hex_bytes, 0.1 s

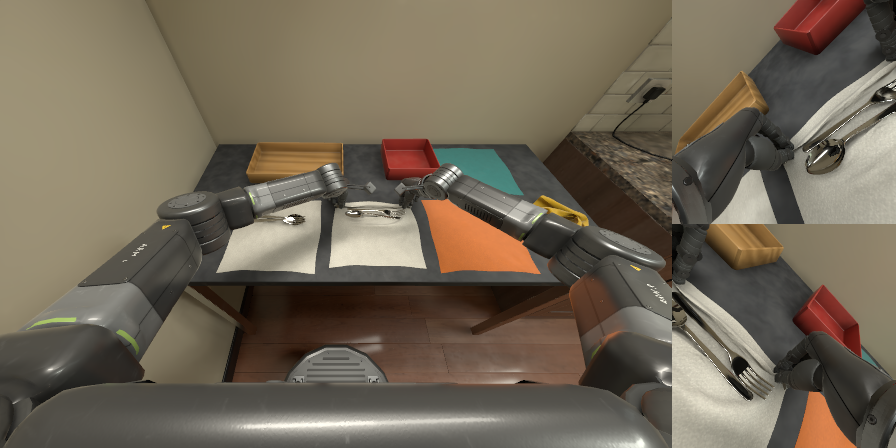R 235 577 523, 0 100 1, -17 -1 98, 0, tips 15 42 126, 22 51 126, 2 48 125, -13 47 121, -28 49 109. L 18 577 526, 0 100 0, -17 0 -98, 0, tips 16 -40 125, 21 -51 126, 8 -49 126, -12 -47 122, -28 -49 109. Base. Head 0 53. Camera 593, 0 80 60, 100 0 0

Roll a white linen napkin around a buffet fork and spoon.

8008037DA7F08117EDFEA8008008008008008008008008008008008008008008007FF7FC7E68257F9802FFF800800800800800800800800800800800800800800800800800800800800
